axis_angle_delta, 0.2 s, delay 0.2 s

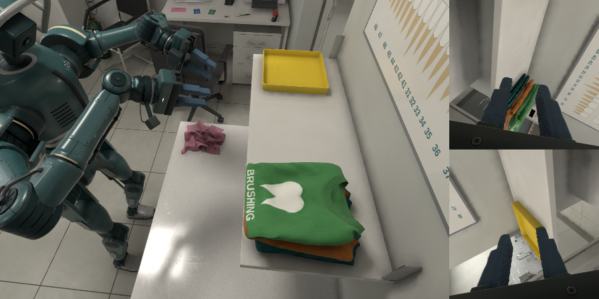R 552 -71 1348, 88 31 -36, -38 1 -92, 29. L 556 48 1348, 86 -36 -36, 37 -3 93, 30. Base. Camera 646 -606 1813, -4 62 -78, 100 7 0

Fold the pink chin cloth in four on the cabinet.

right position: 0.0 0.0 0.0
left position: 0.0 0.0 0.0
base: -0.8 5.3 -0.1
